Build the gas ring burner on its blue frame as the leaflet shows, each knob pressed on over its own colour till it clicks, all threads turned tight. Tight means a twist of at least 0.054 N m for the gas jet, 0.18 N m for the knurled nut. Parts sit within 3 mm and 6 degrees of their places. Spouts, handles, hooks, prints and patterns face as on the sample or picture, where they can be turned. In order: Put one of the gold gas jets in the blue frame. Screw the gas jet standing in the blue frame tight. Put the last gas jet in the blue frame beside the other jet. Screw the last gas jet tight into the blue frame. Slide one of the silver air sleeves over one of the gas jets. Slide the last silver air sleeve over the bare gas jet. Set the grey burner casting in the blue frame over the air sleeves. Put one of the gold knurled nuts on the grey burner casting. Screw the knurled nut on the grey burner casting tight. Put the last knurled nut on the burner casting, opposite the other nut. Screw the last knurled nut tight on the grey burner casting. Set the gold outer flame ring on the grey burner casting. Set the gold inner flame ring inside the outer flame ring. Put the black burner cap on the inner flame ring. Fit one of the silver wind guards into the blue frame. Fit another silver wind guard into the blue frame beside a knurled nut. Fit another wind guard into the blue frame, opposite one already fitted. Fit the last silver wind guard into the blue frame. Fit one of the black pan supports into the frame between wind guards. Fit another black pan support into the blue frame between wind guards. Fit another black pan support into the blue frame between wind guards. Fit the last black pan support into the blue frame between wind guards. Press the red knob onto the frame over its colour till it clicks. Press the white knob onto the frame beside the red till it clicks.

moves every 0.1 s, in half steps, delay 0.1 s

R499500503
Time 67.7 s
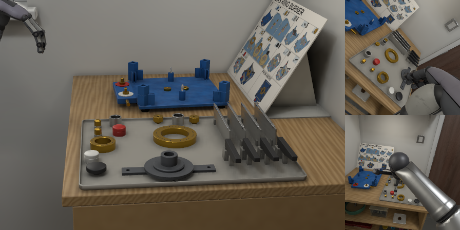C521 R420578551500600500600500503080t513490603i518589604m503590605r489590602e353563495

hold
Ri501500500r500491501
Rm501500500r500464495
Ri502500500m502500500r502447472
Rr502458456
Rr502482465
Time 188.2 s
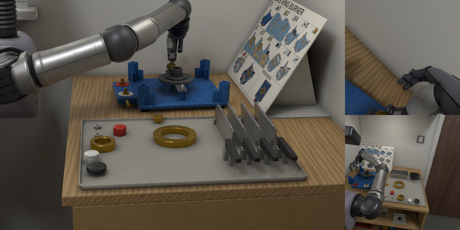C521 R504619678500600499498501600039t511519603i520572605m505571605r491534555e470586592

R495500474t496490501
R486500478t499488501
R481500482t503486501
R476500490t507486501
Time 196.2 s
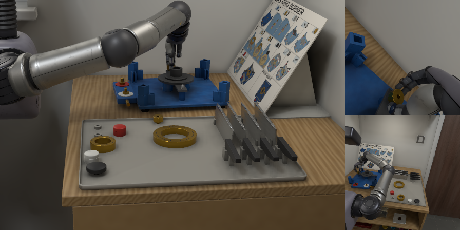C521 R502621668500600500494500600020t513524603i520557605m505557604r492534554e471586581

R499498503500512500500t501513497r500500498
R499498503500544500500r500500498
R498498501499582498500r500500498e480442467
R498498501499610498500t501514496r500500498
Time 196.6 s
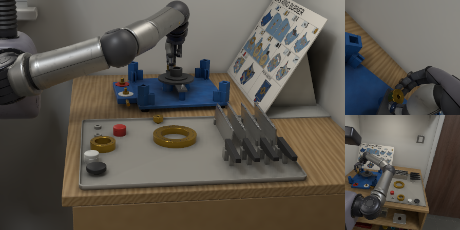C521 R502621668500600499506501600019t513524604i520556604m505555604r492534552e470585580

R498498501502626499500r500500498
R498498501502632499500e436390538
R498500501502636499500t501513496r500501498
R498500501502638499500e432426592
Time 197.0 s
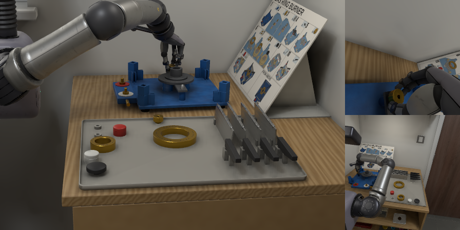C521 R501621668500600499576501565019t512524604i520556605m505556604r492534549e460565582

R500498500502638499500
R500498500502638499500m500494498r500501499
R500498500501630497500e458502616
R500498500499620498500
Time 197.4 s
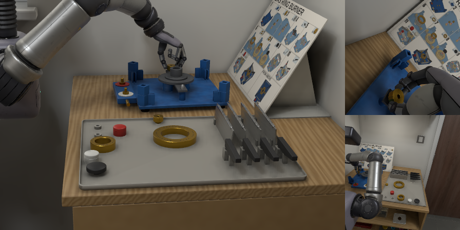C521 R502621668499600500600501492019t513524604i520556605m505556604r492535548e451559601

R498498501499592498500e489534576
R497498499500556500500
Rt501511497i500495499m500496499r500501499
Rt501509498i500496500m500497499
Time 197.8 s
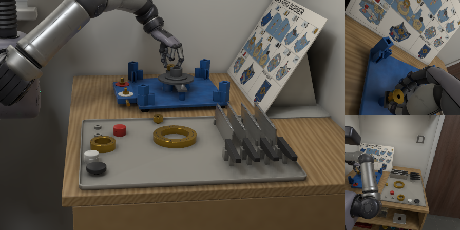C521 R502621668499600500588500452019t513524604i520556605m505556605r492536547e449563611

hold
Rt501510498i499495499m500496499
Rt501508498i499496499m500496499
R499500498500496500500t500503499i500499499m500499499
R499500498500488500500t500499500i500501500m500501500
R499500498500464500500t500498500i500502500m500502500
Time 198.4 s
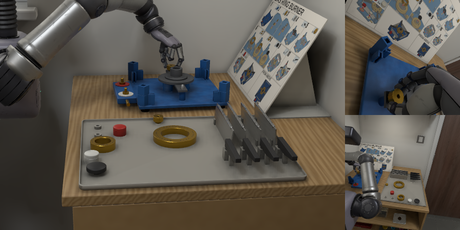C521 R501621668499600500588500453020t513523604i521557605m505556605r492536547e449563611

R499498498500434500500t500497500i500504500m500503500
R499498498500406500500t500496500i500504500m500504500e522476414
R499498498502386499500
R498498501502376499500i500502500r500499502
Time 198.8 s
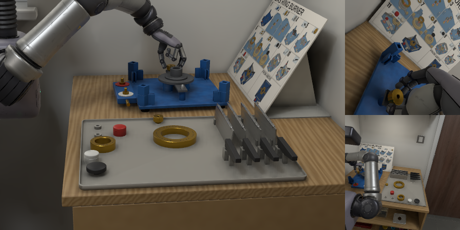C521 R502621668499600499599500490028t513520604i521561605m505560605r492536547e451560603

R498500501502372499500t500498500r500499504e552530391
R498500501500372500500m500501500r500499504
R500498500500372500500i499500500r500499505e565580414
R502498499500374500500r500499504
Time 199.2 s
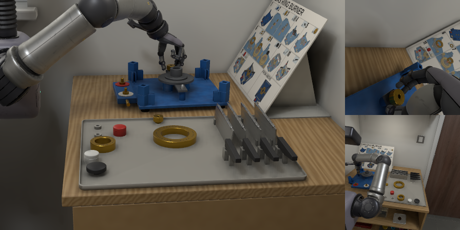C521 R501621668499600499575501567031t513518604i520562605m505562605r492535551e461566582

R504498498502372499500r500499504
R502500499502372499500e550608496
R503500501502372499500
R501500502502380499500
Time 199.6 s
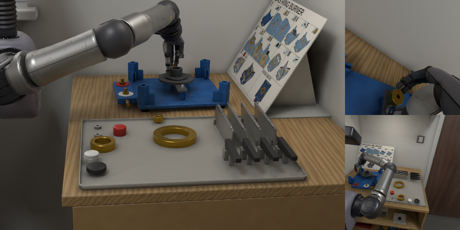C521 R502620668499600499520501598032t513517604i520562605m505562605r492534555e468579577

R497500503502394499500
R494498502502428499500
hold
R497498499
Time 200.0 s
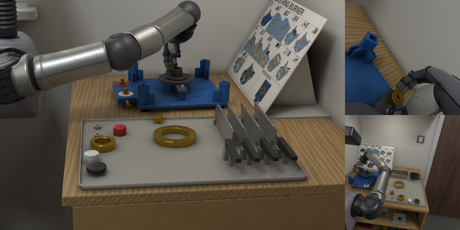C521 R502621668499600500466500594032t513517604i520562605m505562605r492534555e471590587

hold
hold
hold
R498498501499498498500t500504500i500492500m500492500
R498498501499496498500i500490500m500490500
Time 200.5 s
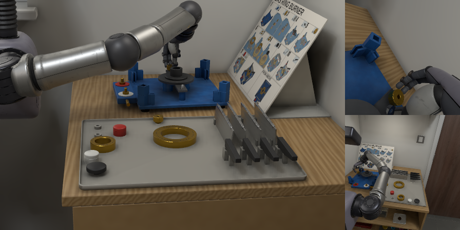C521 R502621668500600500463500593029t513518604i520560605m505560605r492534555e471590588

R498498501499492498500t500504500i500495500m500496500
R500498500500492500500t500503500i500501500m500501500
R500500500500492500500t500501500i500497499m500498499
R500500500500498500500t500506499i499494499m500495499r500500499
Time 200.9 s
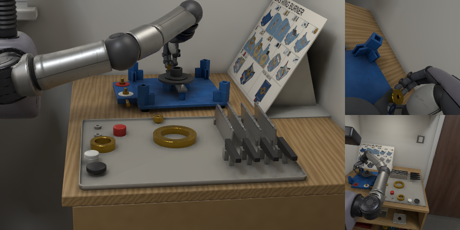C521 R502621668500600500459500591022t513522604i520557606m505557605r492534555e471590590

R498500501500526500500t501512497i499490498m500492498r500500497e504500474
R499498498499562498500t501514496m500492497
R499498498499596498500t501515496i499490497m500492497r500500498
R499498498500616500500r500500498
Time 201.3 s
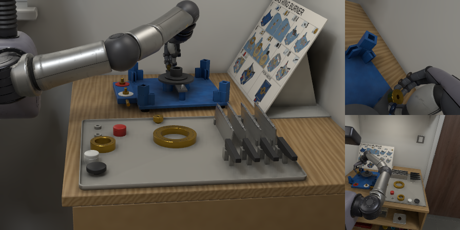C521 R502621668501600499485501599019t512523604i520555606m506554605r492534552e471588583

R497498499502626499500t502514496m499492497r500500498e469414452
R497498499503630501500r500500498
R497498499502632499500
R497498499502632499500t505514496r500500498e437398551
